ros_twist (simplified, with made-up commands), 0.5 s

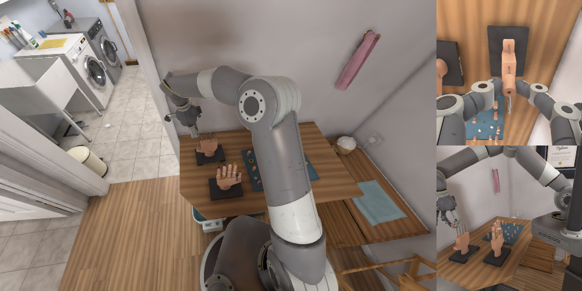R 477 476 259, 12 -14 -98, 86 51 4, 12, tips 0 -19 175, 30 104 172, 0 16 178, -30 106 171. Base. Head 20 54. Camera 8 183 879, 55 20 -81, 34 -94 0

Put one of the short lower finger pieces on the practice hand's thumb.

twist: {linear: {x: -0.002, y: 0.003, z: -0.123}, angular: {x: 0.00, y: 0.00, z: 0.00}}
gripper: {position: 0.000}
thumb: {thumb_x: 0.000, thumb_y: -0.005, thumb_z: 0.003}
index: {index_x: 0.000, index_y: -0.010, index_z: 0.004}
middle: {middle_x: 0.000, middle_y: 0.007, middle_z: 0.003}
ring: {ring_x: 0.000, ring_y: -0.014, ring_z: 0.007}
cmd_vel: {linear: {x: 0.000, y: 0.000}, angular: {z: 0.000}}
head: {pan: 0.00, tilt: 0.00}
